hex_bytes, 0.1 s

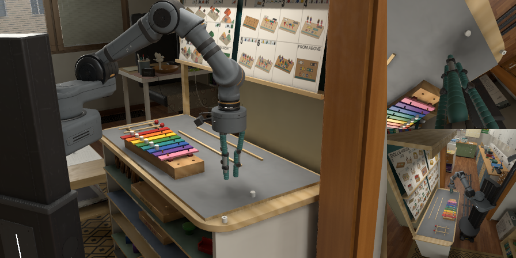R 85 525 1189, -2 100 -1, 51 0 -86, 24. Base. Camera 586, -1 31 95, 100 4 0

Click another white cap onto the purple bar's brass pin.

84991083580480D806D0D800800800
